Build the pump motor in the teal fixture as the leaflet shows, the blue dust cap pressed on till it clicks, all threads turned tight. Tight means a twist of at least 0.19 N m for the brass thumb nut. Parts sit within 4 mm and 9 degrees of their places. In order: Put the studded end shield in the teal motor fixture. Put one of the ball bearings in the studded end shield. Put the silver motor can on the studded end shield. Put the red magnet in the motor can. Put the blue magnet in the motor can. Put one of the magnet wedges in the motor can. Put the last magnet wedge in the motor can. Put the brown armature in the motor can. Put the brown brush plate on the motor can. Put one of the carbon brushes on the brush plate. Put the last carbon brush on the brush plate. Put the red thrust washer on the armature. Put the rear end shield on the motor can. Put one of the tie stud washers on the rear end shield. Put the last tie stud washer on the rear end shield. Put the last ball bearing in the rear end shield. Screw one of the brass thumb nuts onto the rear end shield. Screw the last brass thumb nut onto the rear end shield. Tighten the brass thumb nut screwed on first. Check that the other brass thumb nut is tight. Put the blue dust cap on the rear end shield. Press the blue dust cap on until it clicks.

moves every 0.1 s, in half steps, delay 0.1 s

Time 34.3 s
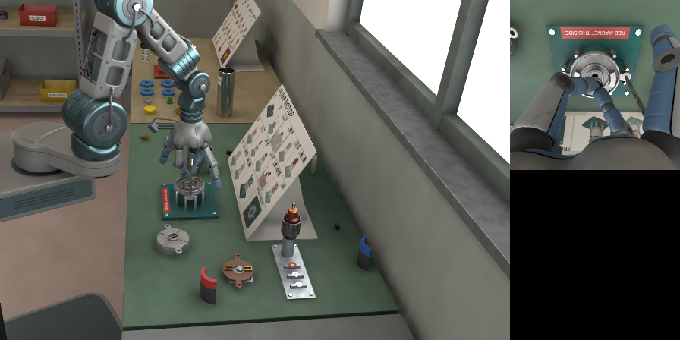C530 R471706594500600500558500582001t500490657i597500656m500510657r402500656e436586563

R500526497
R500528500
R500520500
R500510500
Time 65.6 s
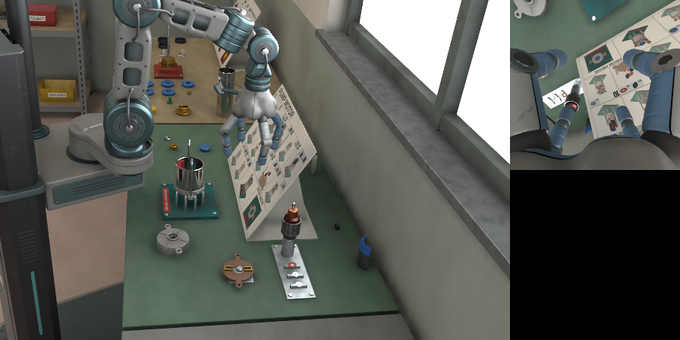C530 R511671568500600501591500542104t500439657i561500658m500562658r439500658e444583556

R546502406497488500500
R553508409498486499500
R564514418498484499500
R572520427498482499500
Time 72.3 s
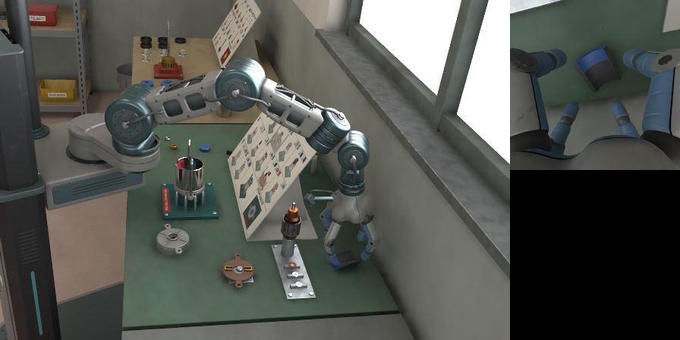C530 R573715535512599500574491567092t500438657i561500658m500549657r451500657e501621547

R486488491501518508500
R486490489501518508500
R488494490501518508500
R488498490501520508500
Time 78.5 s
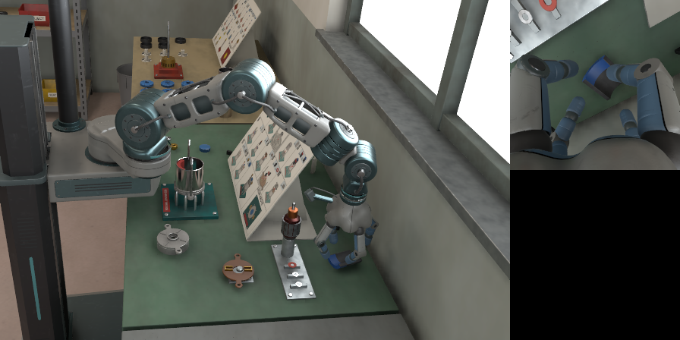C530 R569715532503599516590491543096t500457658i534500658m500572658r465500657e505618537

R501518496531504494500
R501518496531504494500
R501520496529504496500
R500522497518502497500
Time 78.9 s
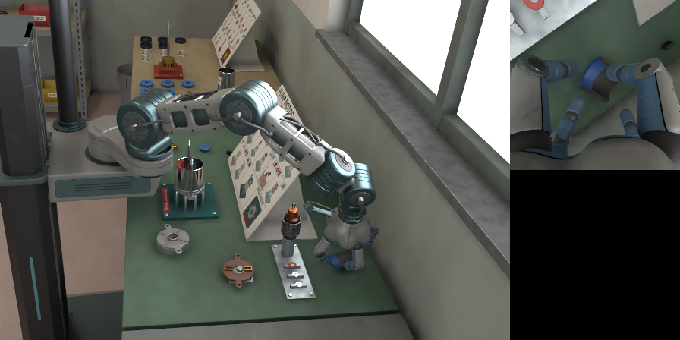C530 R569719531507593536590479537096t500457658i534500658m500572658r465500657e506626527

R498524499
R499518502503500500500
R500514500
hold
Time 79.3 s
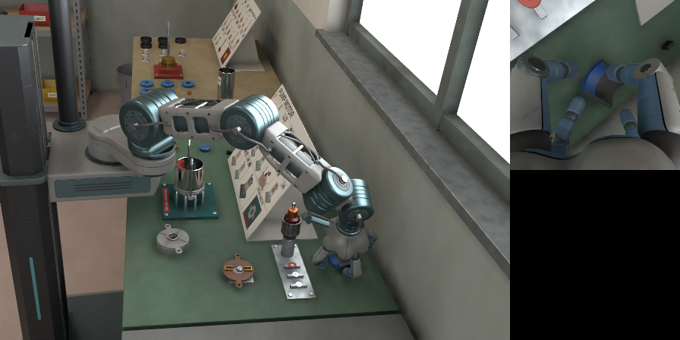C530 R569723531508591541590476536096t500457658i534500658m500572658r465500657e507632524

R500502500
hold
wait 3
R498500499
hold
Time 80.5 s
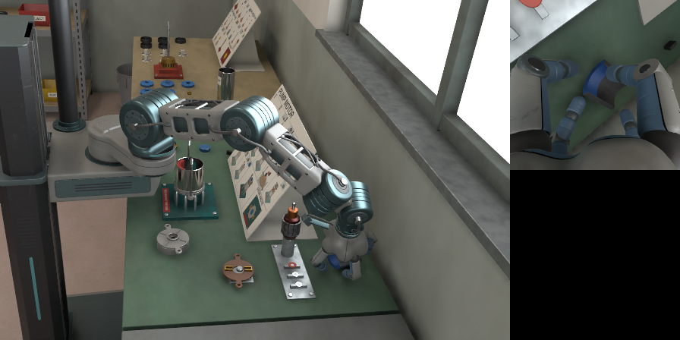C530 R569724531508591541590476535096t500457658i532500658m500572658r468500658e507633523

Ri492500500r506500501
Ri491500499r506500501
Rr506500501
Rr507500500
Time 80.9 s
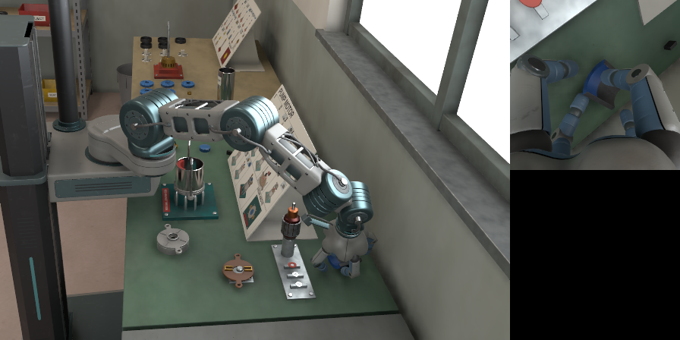C530 R569724531508591541590476535096t500457658i523500659m500572658r475500659e507633523

Ri498500499r509500498
Rr510500498
R500498500r510500497
Rr510500496
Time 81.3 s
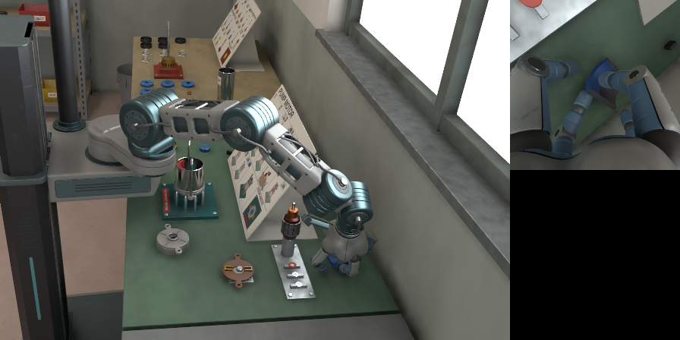C530 R569724531508591541590476535096t500457658i520500657m500572658r483500658e507633523

Rr509500496
R500500500r505500497
Rr498500500
Rr494500502
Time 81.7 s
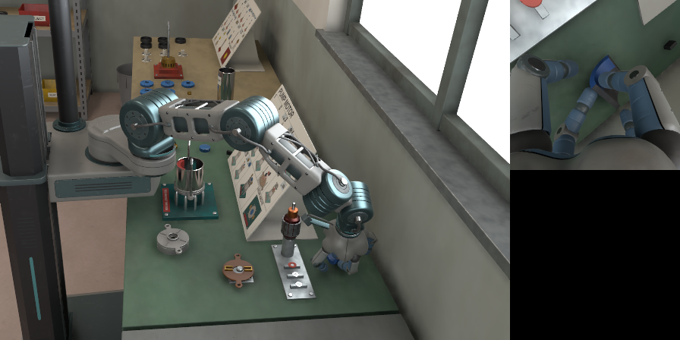C530 R569724531508591541590476535096t500457658i520500657m500572658r491500655e507633523

Rr494500503
Rr492500503
Rr492500504
Rr492500503
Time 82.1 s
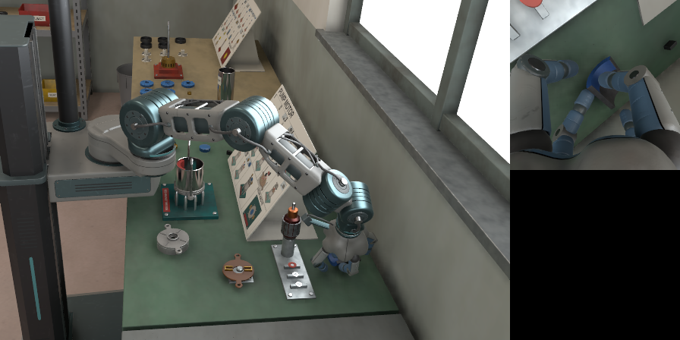C530 R569724531508591541590476535096t500457658i520500657m500572658r483500658e507633523

Rr497500501
Rr503500499
R499502502r505500498
R497504503r505500498
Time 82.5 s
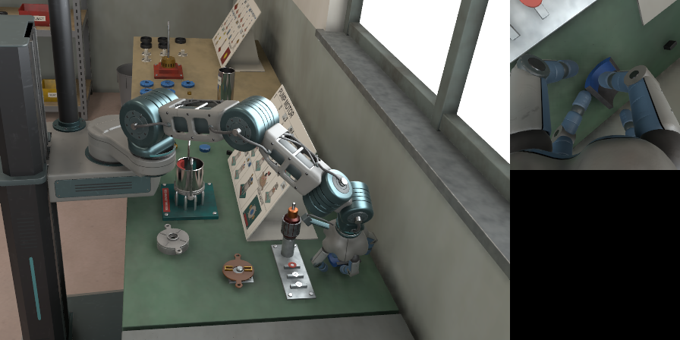C530 R569724531508591541590476535096t500457658i520500657m500572658r480500659e507633523

hold
Rr503500498
R500500503r504500498
Rr505500498
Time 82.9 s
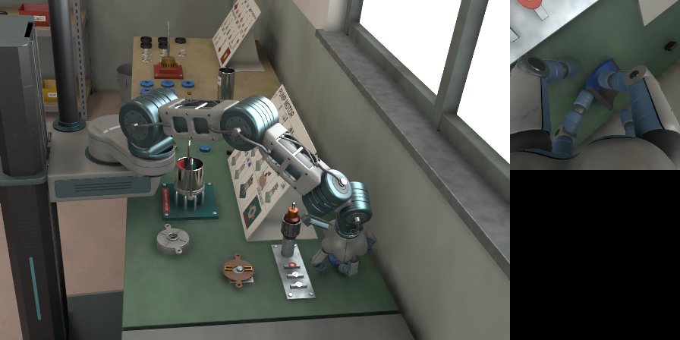C530 R569725531508591541590476535096t500457658i520500657m500572658r483500658e507633523

Rr505500498
Rr504500499
Rr501500500
Ri491500497r502500501
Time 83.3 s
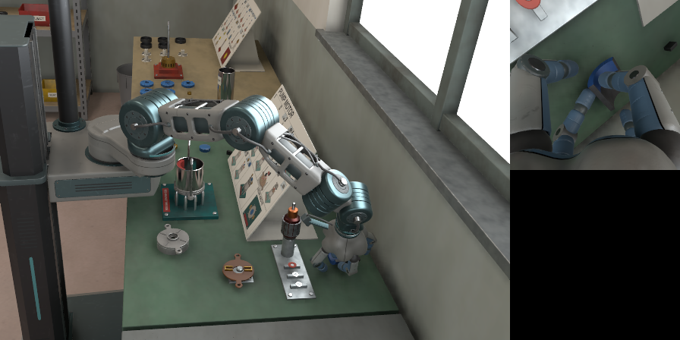C530 R569725532508591541590476535096t500457657i520500657m500572658r487500656e507633523

Rr512500493
Ri491500497r513500493
Ri491500497r513500493
Rr513500492
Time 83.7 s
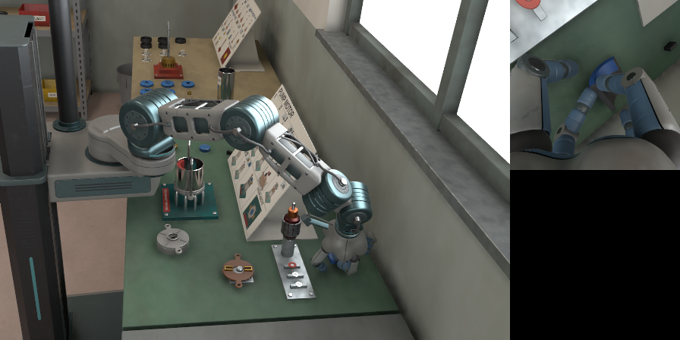C530 R569725532508591541590476535096t500457657i515500656m500572658r491500655e507633523

hold
hold
hold
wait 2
R498492499
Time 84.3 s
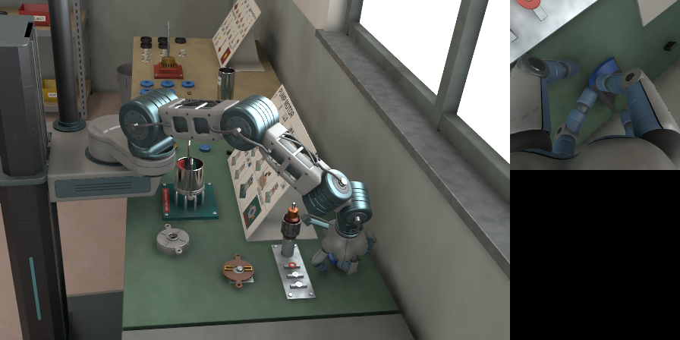C530 R569725532508591541590476535096t500457657i514500656m500572658r491500655e507633523

R496484499498500499500
R496480499488500496500
R494480501476500491500
R495480503469498490500
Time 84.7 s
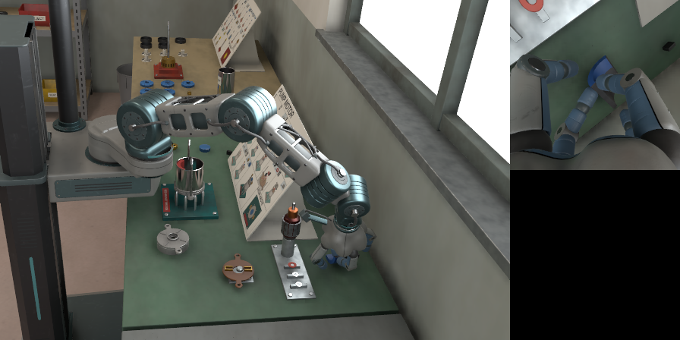C530 R568722531510593536590476537096t500457657i515500657m500572658r492500654e505628525

R493480502469498490500
R495480503469500490500e470450543
R493480502471500492500
R494486501481500495500
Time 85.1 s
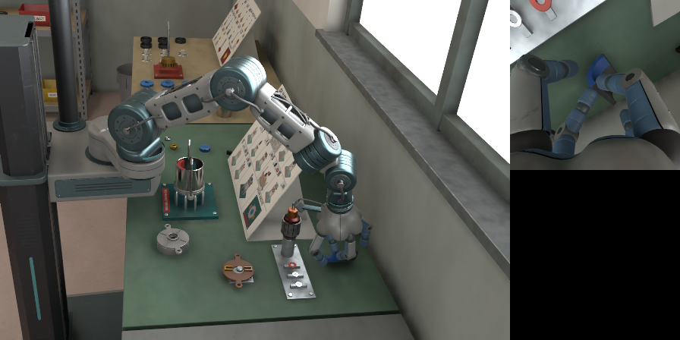C530 R567718531517597515588478542096t500457657i515500657m500572658r493500654e499615533

hold
R501500498498500499500
hold
hold
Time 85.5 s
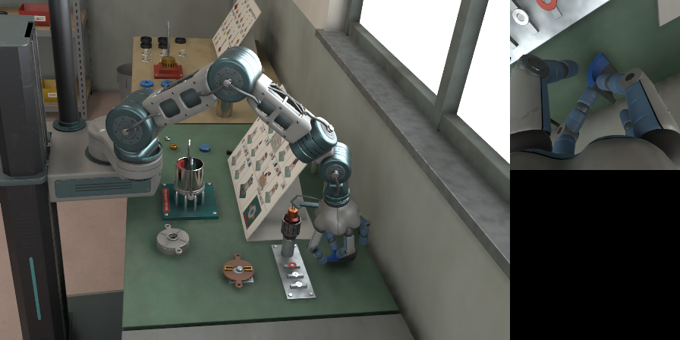C530 R567717531519598509587479544096t500457657i515500657m500572658r493500654e497612537

hold
hold
R501504498499500502500
R499508494
R499512494499500502500
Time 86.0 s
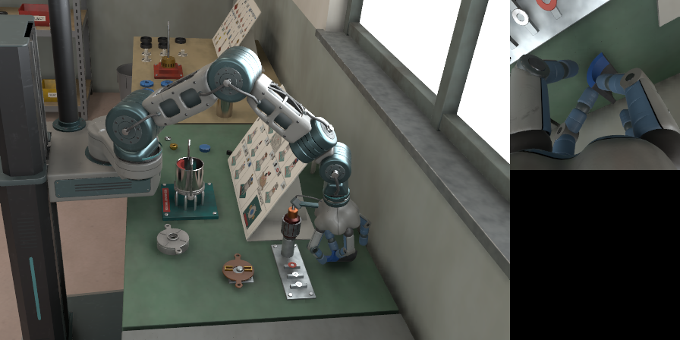C530 R567717531518598509588480544096t500457657i515500657m500572658r493500654e497612537

R499510492500500503500
R496508492
R494508492503500503500
R491506492503500503500
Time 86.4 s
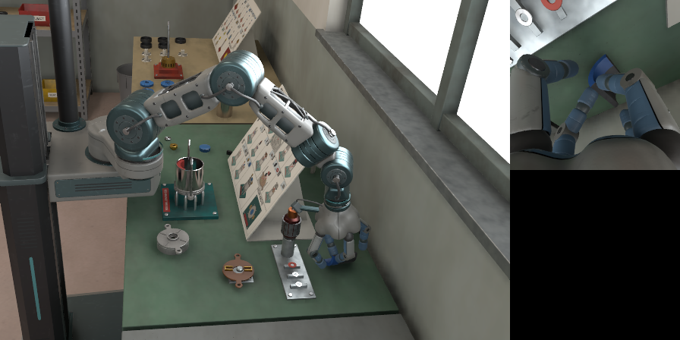C530 R567720529517598509588481544096t500457657i515500657m500572658r493500654e499614536

R491506492502500504500
R489508491503500505500
R491508492505500504500
R495504493
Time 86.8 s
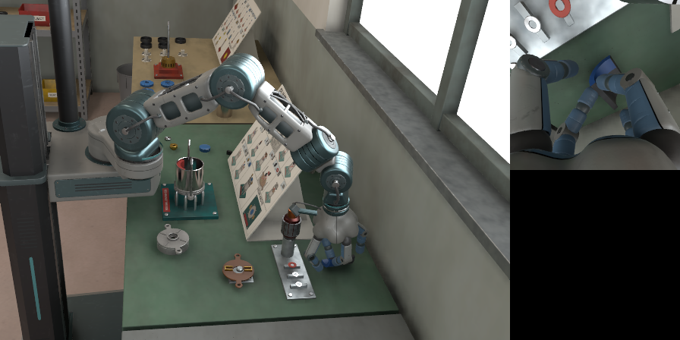C530 R565721528514598511588482544096t500457657i515500657m500572658r493500654e499615534

hold
hold
hold
Ri506500500r494500500
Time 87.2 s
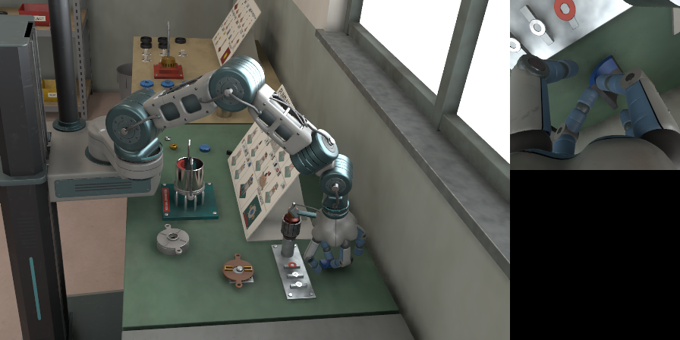C530 R564722527513598513588482543096t500457657i515500657m500572658r493500654e499615533

hold
Rr494500500
Ri506500500r494500500
Ri503500500r495500502
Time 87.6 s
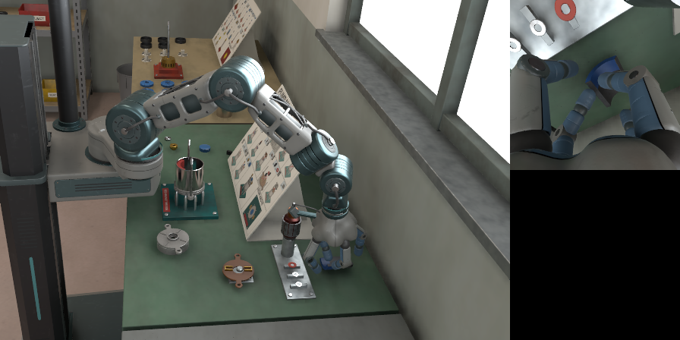C530 R564722527513598513588482543096t500457657i520500657m500572658r488500654e499615533

R500500500i501500500r497500503
Rr501500502
Rr501500502
hold
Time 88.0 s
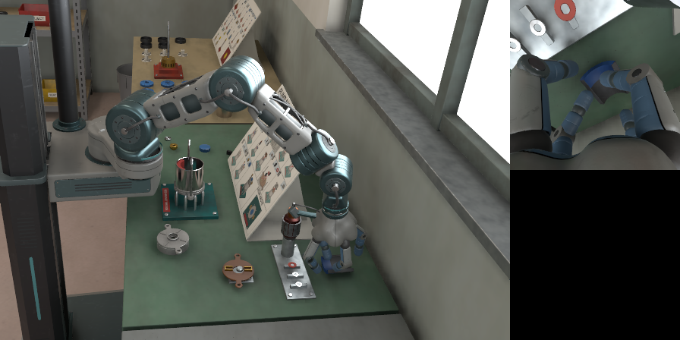C530 R564722527513598513588482543096t500457657i522500657m500572658r483500656e499615533

hold
hold
hold
hold
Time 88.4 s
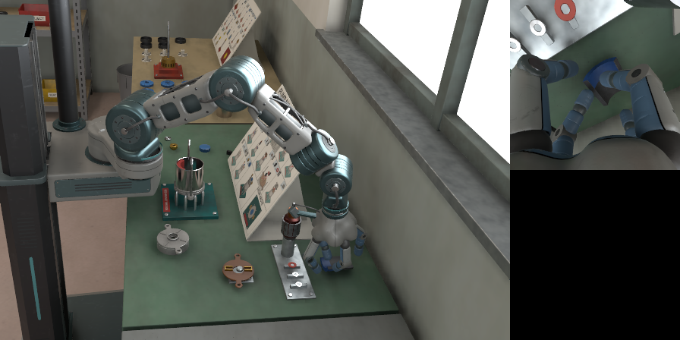C530 R564722527513598513588482543096t500457657i522500657m500572658r484500657e499615533

hold
R504498498503510503500
R505498497507518504500
R505498494510522503500
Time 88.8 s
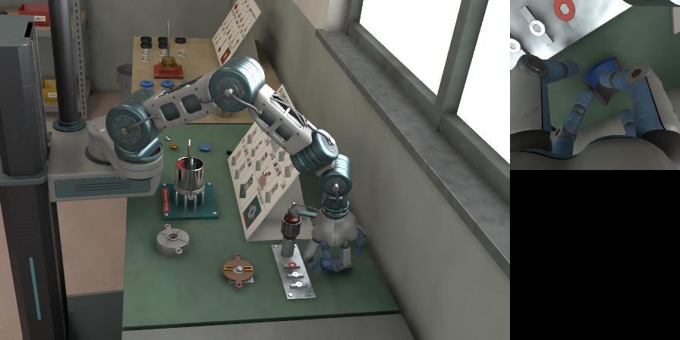C530 R564722527513598513590483541096t500457657i522500657m500572658r484500657e499616533

R507496495510522503500
R505494494512522504500
R507496495512520504500
R508502494515514504500
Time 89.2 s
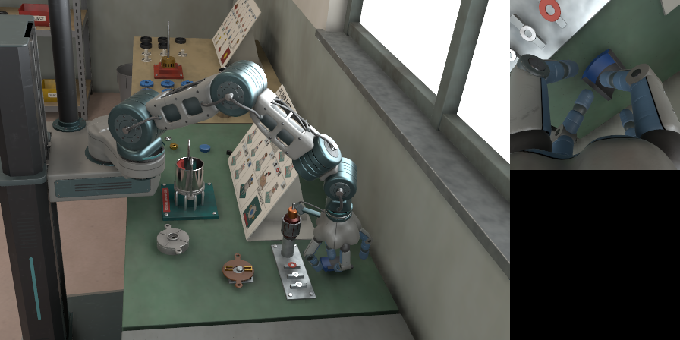C530 R565721526513597518595483524096t500457657i522500657m500572658r484500657e500617530

R507508495519504502500
R505510494520500504500
R505510494520500504500
R504516498519500502500
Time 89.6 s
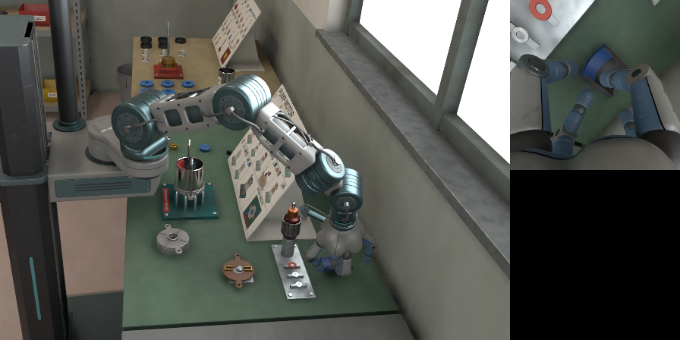C530 R567722525511595530597483517096t500457657i522500657m500572658r484500657e502624525

R503520503516500500500
R499514507510500498500
R498506509
R498500509
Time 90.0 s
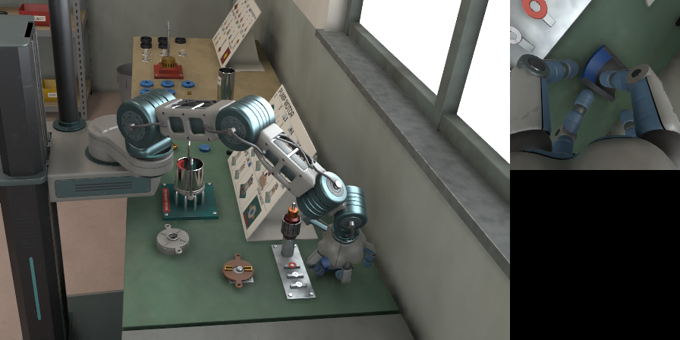C530 R567725526510591540597483515096t500457657i522500657m500572658r484500657e504631521

R496500507502500501500
R495500506
R495500506504500501500
R496500507
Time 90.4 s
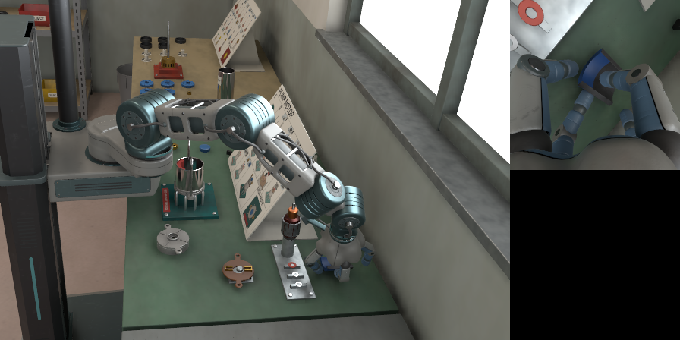C530 R567725527510591540597482514096t500457657i522500657m500572658r484500658e504631521

R495502506504500501500
R493500505507500501500r501500500
R490500502509500502500
R489502501510500503500r502500499
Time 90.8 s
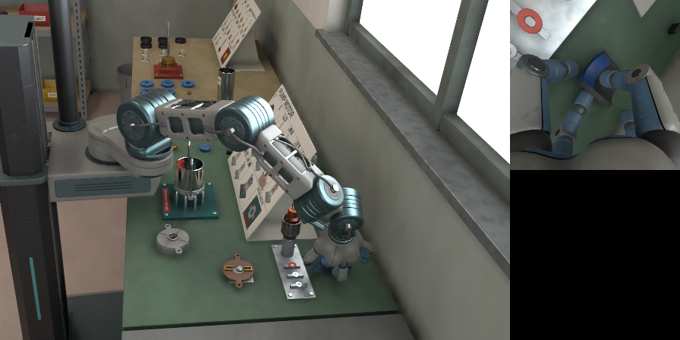C530 R565725528510589544597482514096t500457657i522500657m500572658r484500658e504632520

R487500500513500503500
R491500498
hold
Rr500500499
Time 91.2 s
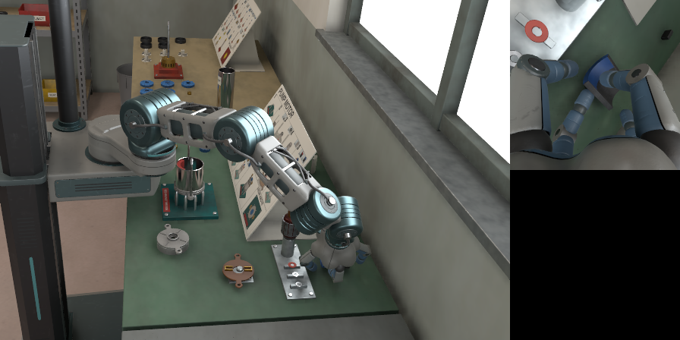C530 R563725529508586550598483513096t500457657i522500657m500572658r485500657e504636517

Rr499500500
R498500499502502501500
R498500496502508501500
R498500496502512504500
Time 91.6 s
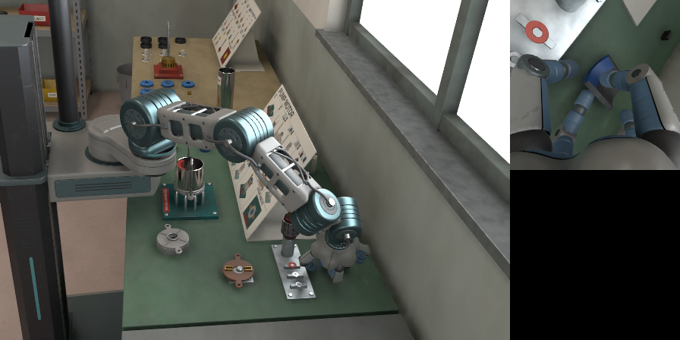C530 R563725529508586551598483512096t500457657i522500657m500572658r485500657e504637517

R494500498506518505500
R490502500509522505500
R491502498507520504500
R494500501504512501500
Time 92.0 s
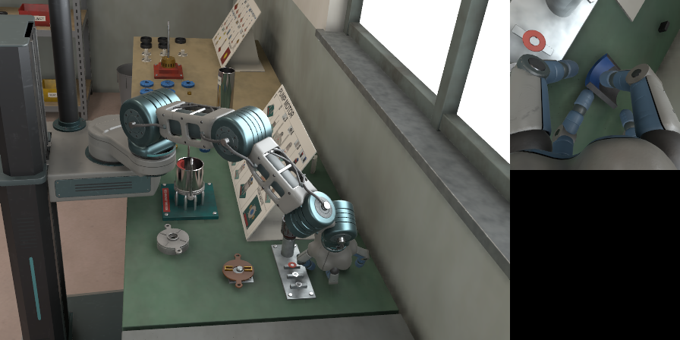C530 R562725528512584553599486499096t500457657i522500657m500572658r484500657e502635516

R500500503503506500500
hold
R500500500
hold
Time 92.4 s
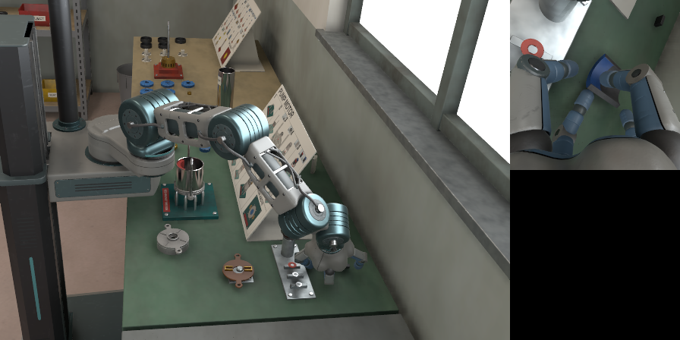C530 R562725528515583554599487493096t500457657i522500657m500572658r484500657e501634515

Ri495500500r507500498
Ri493500499r510500496
Ri493500499r510500496
Ri491500498r511500495
Ri491500497r511500493
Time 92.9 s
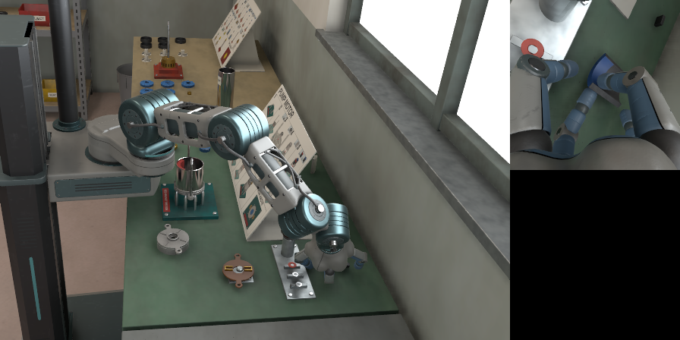C530 R562726528515583554599487493096t500457657i517500657m500572658r491500655e501634515

Ri491500496r511500493
Ri491500496r511500493
Rr511500493
hold
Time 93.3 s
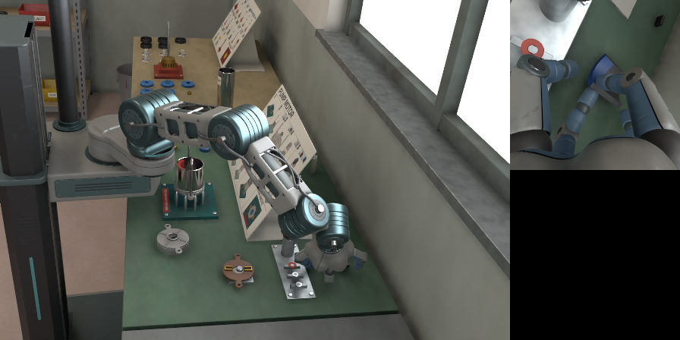C530 R562725528515583554599487493096t500457657i516500657m500572658r493500654e501634515

hold
R500492500499498502500
R500486500496498502500
R500482500494498501500
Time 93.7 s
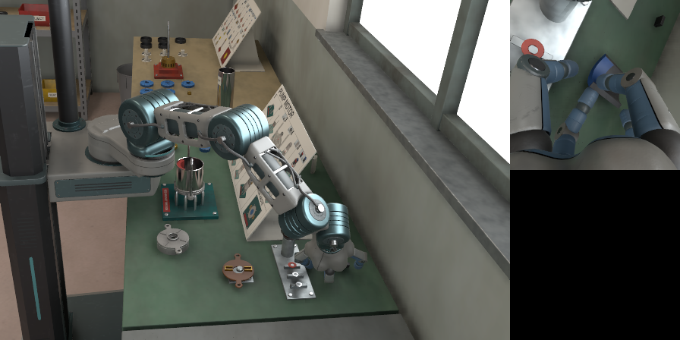C530 R561725528514583554599487493096t500457657i516500657m500572658r493500654e501634515

R498482499493500502500
R500480497488502506500
R504478498481504508500
R506476499475504508500
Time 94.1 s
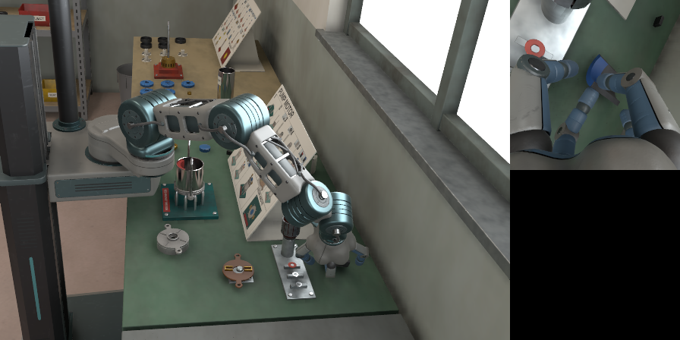C530 R562722528513586549599489494096t500457657i516500658m500572658r494500653e501628518

R504476498474504507500
R503476497474506507500e495460537
R504478498474506510500e498468540
R505482497474508510500
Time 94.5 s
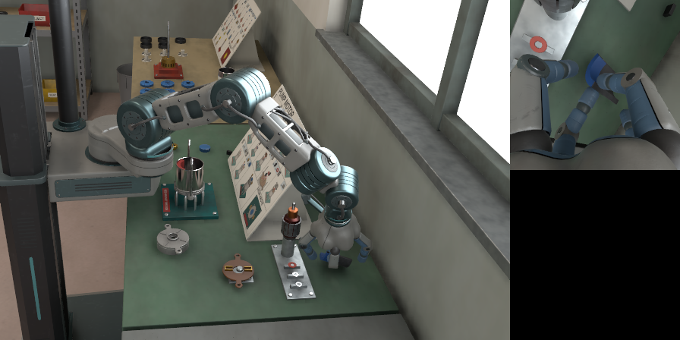C530 R562717527509594532599493492096t500457657i517500658m500572658r494500653e501618526

R510486498474510510500
R508486496473512511500
R507488495473512511500
R506492499482508506500
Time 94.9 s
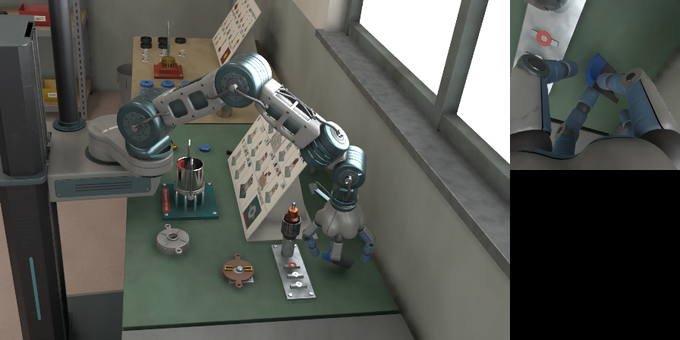C530 R563714525504599516599498486096t500457657i517500658m500572658r495500653e502613535

hold
hold
hold
hold
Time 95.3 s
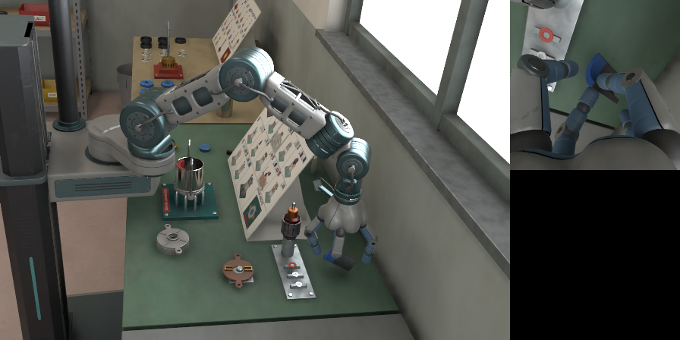C530 R564713525501600505598500482096t500457657i517500658m500572658r495500653e503612539

hold
R500498497500514503500
R500496497503526505500
R501496498505532507500
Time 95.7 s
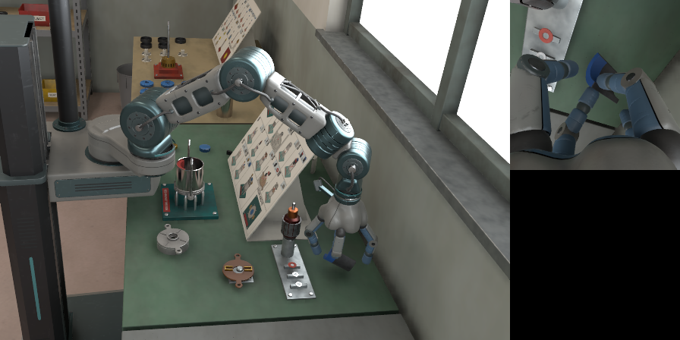C530 R564713525500600505598501478096t500457657i517500658m500572658r495500653e504612539

R500498497505532507500
R501498498502532507500
R500498497502532507500
R500496497503532505500
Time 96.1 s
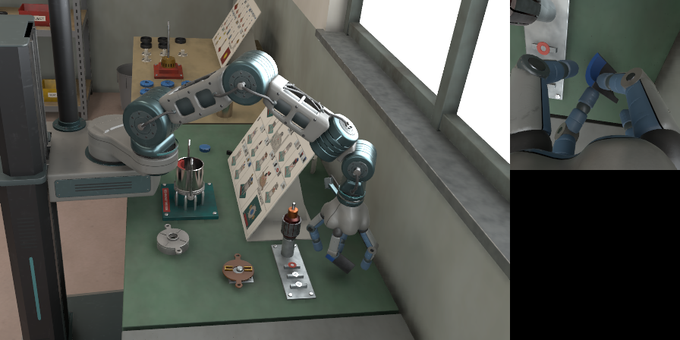C530 R564713524497600508590506456096t500457657i517500658m500572658r495500653e506614538

R501496496505532507500
R500496497505532507500
R501498498505532507500
R498498499506530505500
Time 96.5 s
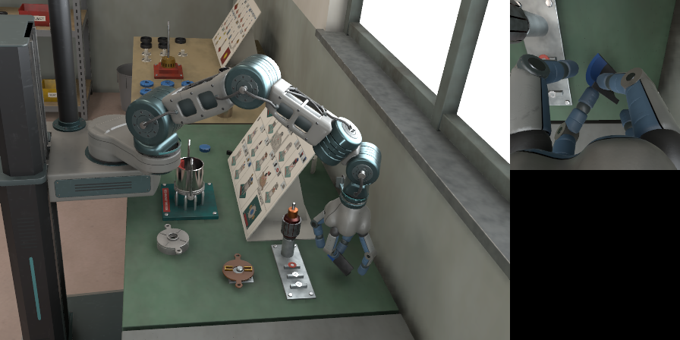C530 R564712524495599512576512436096t500457657i517500658m500572658r495500653e507615537

R497498500510528503500
R496498502513526503500
R496498502515526504500
R497498503515526504500
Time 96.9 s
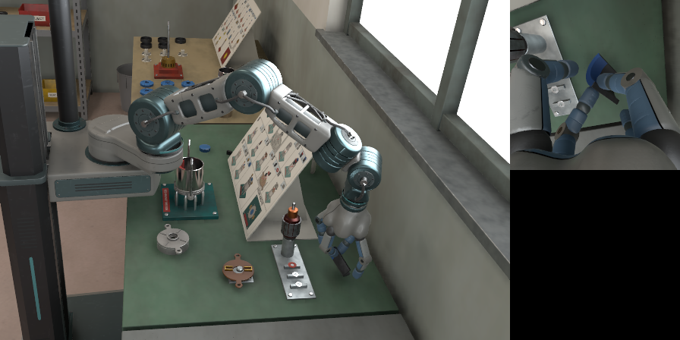C530 R564712524494598520560519422096t500457657i517500658m500572658r495500653e507617534

R495498503515528504500
R495498503513528503500
R496498502513526503500
R497500503513526503500
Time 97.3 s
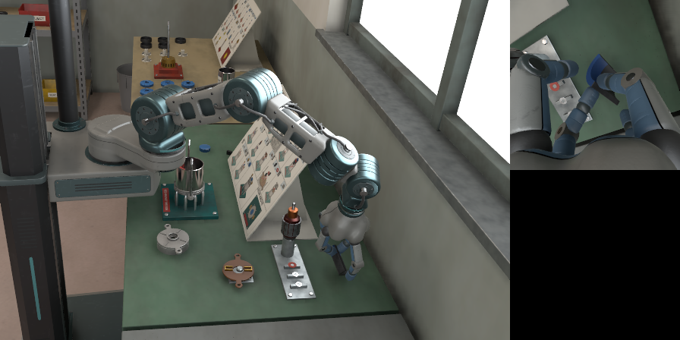C530 R563712525497595531543529414096t500457657i517500658m500572658r495500653e507620530

R495500503513526503500
R493500505514526501500
R495502503515528497500
R495504503517528495500
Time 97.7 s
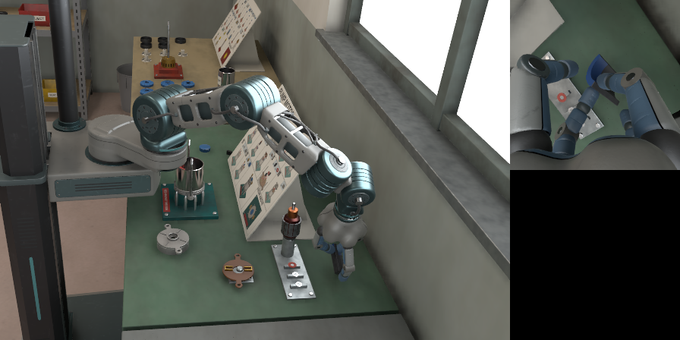C530 R562712526501592540525538411096t500457657i517500658m500572658r495500653e506623526

R493502502515528494500
R493502505514526496500
R495502503514526496500
R495502503514526496500
